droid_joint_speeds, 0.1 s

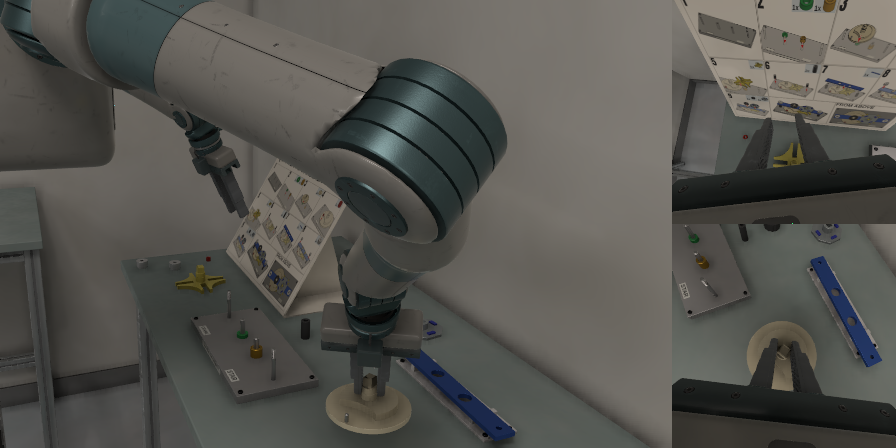R joints 69 65 -118 122 40 -28 -159, 443 -256 89, 26 43 -87, 86 -52 0, 22. L joints 37 79 -72 133 33 -66 -99, 450 432 166, 41 10 -91, 24 -97 0, 38. Torso joints 935. Base. Camera 26 -990 592, 41 86 -30, 91 -42 4

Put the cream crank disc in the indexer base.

[-0.59, -0.37, 0.59, 0.51, -0.88, -1.07, 1.43, 1.00, 0.00, -0.01, 0.00, -0.01, 0.01, 0.00, -0.01, 0.71, 0.000, 0.000, 0.000, 0.00]
